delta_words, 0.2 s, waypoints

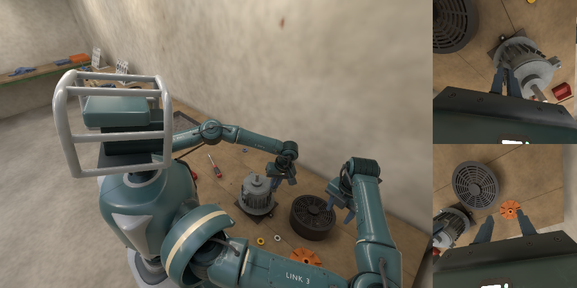R 347 617 372, -1 100 1, 51 1 -86, 50. L 190 698 573, -17 98 6, -98 -18 8, 10. Base. Camera 869, -6 61 79, 100 10 0

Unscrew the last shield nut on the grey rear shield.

R right 0 L left 1 down 1 away 1 tipaway 6 ccw 31 tipright 2 close 2 B500500500
